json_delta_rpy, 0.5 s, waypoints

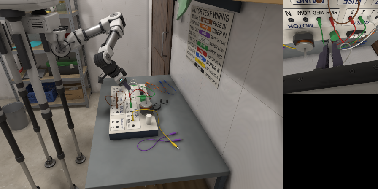R 616 -224 172, 51 25 -82, -31 94 10, 10. Base. Camera 595 -1120 636, 9 86 -50, 99 -11 -1

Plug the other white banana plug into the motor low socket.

{"arm": {"position": {"x": -1.1, "y": -60.3, "z": -59.8}, "rotation": {"roll": -4.1, "pitch": -8.1, "yaw": 2.1}, "grip": 0.00}, "base": {"forward": -0.1, "left": -0.2, "turn_left": 0.0}}
